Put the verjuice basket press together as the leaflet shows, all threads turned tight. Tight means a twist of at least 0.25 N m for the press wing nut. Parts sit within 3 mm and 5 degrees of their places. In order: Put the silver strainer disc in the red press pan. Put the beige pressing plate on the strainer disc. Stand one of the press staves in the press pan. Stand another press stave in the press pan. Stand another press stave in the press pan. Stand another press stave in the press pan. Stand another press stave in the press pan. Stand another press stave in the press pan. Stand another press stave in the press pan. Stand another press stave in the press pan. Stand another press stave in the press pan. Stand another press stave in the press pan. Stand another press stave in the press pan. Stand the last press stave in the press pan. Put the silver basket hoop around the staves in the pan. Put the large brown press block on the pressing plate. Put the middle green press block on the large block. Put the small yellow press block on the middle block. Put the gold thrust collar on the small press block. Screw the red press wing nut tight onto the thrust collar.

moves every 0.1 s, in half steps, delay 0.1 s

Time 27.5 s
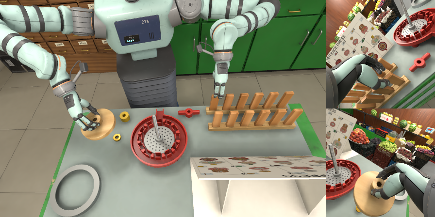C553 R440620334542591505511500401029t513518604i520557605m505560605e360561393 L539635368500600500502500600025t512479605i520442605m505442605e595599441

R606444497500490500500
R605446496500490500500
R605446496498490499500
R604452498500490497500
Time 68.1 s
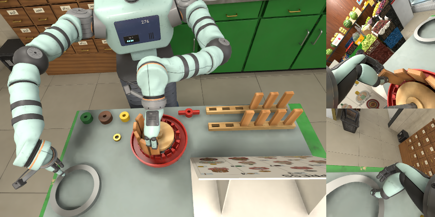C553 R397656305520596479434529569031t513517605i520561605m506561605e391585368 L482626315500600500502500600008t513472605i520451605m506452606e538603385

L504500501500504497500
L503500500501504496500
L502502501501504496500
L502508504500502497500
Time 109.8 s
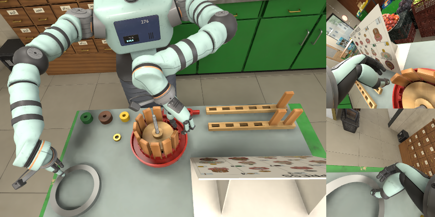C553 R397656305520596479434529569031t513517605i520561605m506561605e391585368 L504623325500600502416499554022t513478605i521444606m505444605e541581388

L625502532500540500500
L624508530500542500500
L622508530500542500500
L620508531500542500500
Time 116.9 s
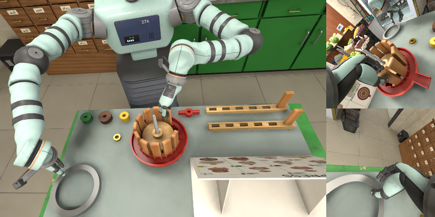C553 R397656305520596479434529569031t513517605i520561605m506561605e391585368 L492634346500600500547500588009t513472605i521451606m506450606e568606400

L500478503t500502500i500498500m500498500
L505458504t500502500i500497500m500497500
L532442508500498500500t500505500i500493500m500494500
L566440514500494500500t500506499i499492499m500493499
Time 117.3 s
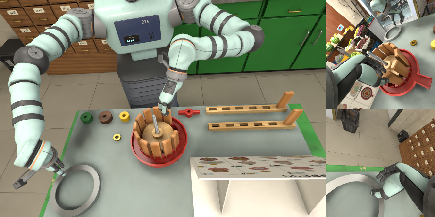C553 R397656305520596479434529569031t513517605i520561605m506561605e391585368 L494628347500600500546500589014t513475605i521449606m506447605e568603400

L599460520500490500500m500495500
L621488524500486500500
L628502525500484500500t500501500i500499500
L629508523500484500500e558502591
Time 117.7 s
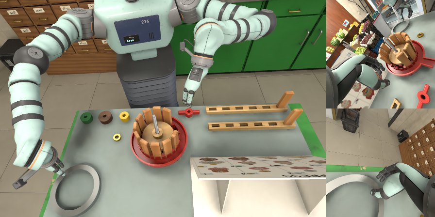C553 R398656305520596479434529569031t513517605i520561605m506561605e391585368 L516622351499600499539501592026t513480604i520442605m506442605e581597413

L628508522501484498500
L625508522501484498500
L625508522501484498500
L627506524501484498500
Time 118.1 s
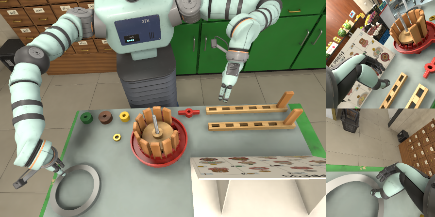C553 R398656305520596479434529569031t513517605i520561605m506561605e391586368 L548625356499600500526500597026t513480605i520442605m506442605e594594440

L627506524501484498500
L627506524501484498500
L627506524500484500500
L625508522500484500500
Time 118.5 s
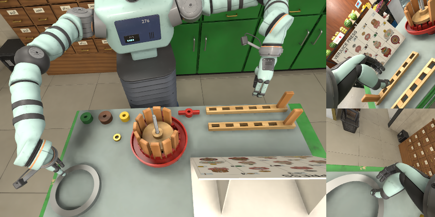C553 R398656305520596479434529569031t513517605i520561605m506561605e391586368 L573626360499600500516500599026t513480605i520442605m506442605e596588453

L625510522500484497500
L619518523500484497500
L596542520500488497500
L566564514501494498500t500496500i500503500m500503500
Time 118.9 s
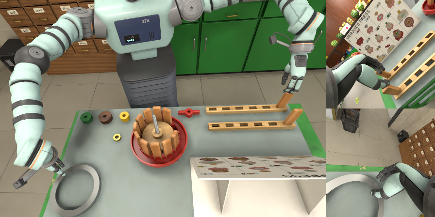C553 R398656305520596479434529569031t513517605i520561605m506561605e391586368 L602632365499600500503500600026t513480605i520442605m506442605e595582461

L532562508t500494500i500505500m500505500
L508544503t500494500i500505500m500506500
L498520503t500495500i500505500m500506500
Lt500495500i500505500m500506500
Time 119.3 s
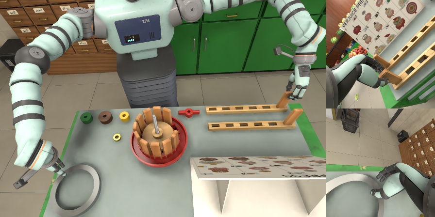C553 R398656305520596479434529569031t513517605i520561605m506561605e391586368 L607643366499600500502500600016t513475605i520446605m506447606e596586460

L495496503t500495500i500505500m500506500
Lt500495500i500506500m500506500
Lt500498499i500501499m500502499
L498496503t500493498i499502499m499503498
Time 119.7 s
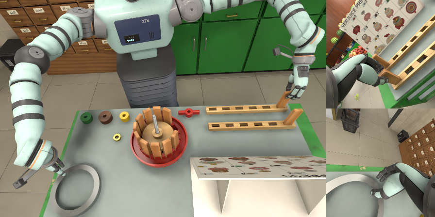C553 R398656305520596479434529569031t513517605i520561605m506561605e391586368 L606643366500600500502500600009t513473605i520451606m506452606e596586460

L498482503t501491497
L494460501i499504499m499504498
L478438495498504499500
L455426490498512499500
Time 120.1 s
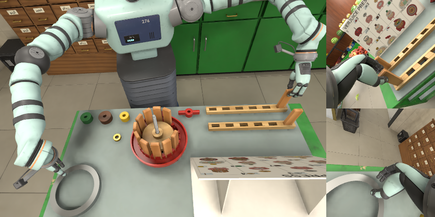C553 R398656305520596479434529569031t513517605i520561605m506561605e391586368 L605638365500600500503500600008t513471605i520450606m505451606e595585460

L422440479500528500500
L394462470502544501500
L383476464500552500500
L380480464499554502500
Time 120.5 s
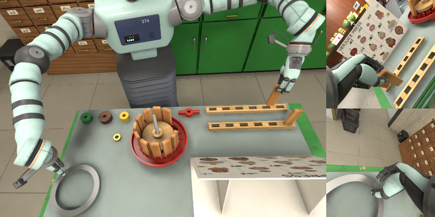C553 R398656305520596479434529569031t513517605i520561605m506561605e391586368 L587627360500600501528499596008t513471605i520450606m505451606e596587456

L382482465499554502500
L381484467500552500500
L379484466500552500500
L380484464499554502500
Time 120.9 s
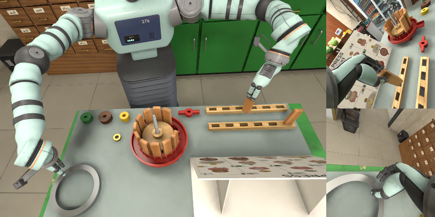C553 R398656305520596479434529569031t513517605i520561605m506561605e391586368 L558624350501600500567499574008t513471605i520450606m505451606e592599434

L382484465499554502500
L382484465500552500500
L382482465500552500500
L381482467499552502500
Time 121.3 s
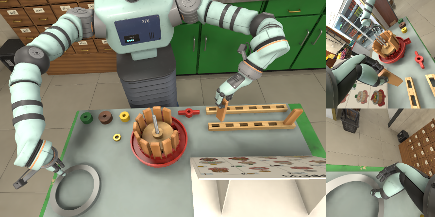C553 R398656305520596479434529569031t513517605i520561605m506561605e391585368 L532621342501600501591499540008t513471605i520450606m505451606e580602412

L381484467499552502500
L384488467500552500500t499492498
L394504470500540500500
L412522476499528502500
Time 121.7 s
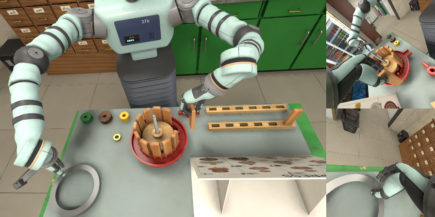C553 R398656305520596479434529569031t513517605i520561605m506561605e391585368 L509619335500600501600499507008t512471605i520450606m505451606e564600397

L450530489497514500500
L486528499497504500500
L502516501
L503502502
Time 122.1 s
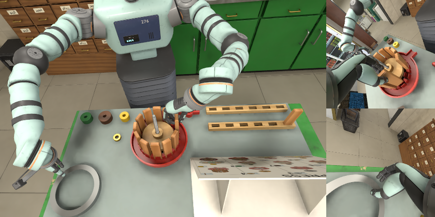C553 R397656305520596479434529569031t513517605i520561605m506561605e391585368 L500625332500600500600500497008t512472605i520451605m505451606e553603391

hold
hold
hold
hold
